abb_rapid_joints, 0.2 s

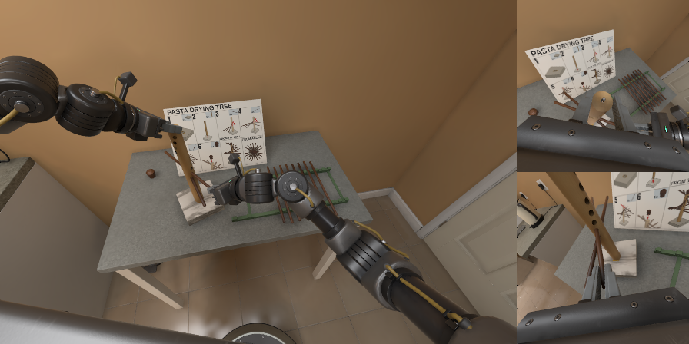R joints 40 -5 -51 88 -48 -43 -112, 510 209 211, 32 75 -58, 81 -53 -25, 9. L joints 80 66 -66 123 -61 -20 -64, 577 319 392, 70 -31 -65, -41 -91 0, 35. Torso joints 912. Base. Head 8 48. Camera 129 12 746, 66 9 -74, 14 -99 0
T_ROB_R: MoveAbsJ [40.4,-4.5,-51.2,87.6,-48.2,-43.3,-111.9], vmax, fine, tool0;
T_ROB_R: g_MoveTo 8.6;
T_ROB_L: MoveAbsJ [80.4,65.9,-65.6,123.1,-61.5,-19.9,-64.4], vmax, fine, tool0;
T_ROB_L: g_MoveTo 34.8;
Set_torso [911.7];
Set_base [0.0,0.0,0.0];
Set_head [7.9,48.1];

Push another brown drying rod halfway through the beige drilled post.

T_ROB_R: MoveAbsJ [40.7,-4.8,-51.2,87.2,-48.1,-43.2,-111.9], vmax, fine, tool0;
T_ROB_R: g_MoveTo 23.6;
T_ROB_L: MoveAbsJ [80.4,66.0,-65.5,123.2,-61.4,-19.9,-64.4], vmax, fine, tool0;
T_ROB_L: g_MoveTo 0.2;
Set_base [-0.2,0.0,0.0];
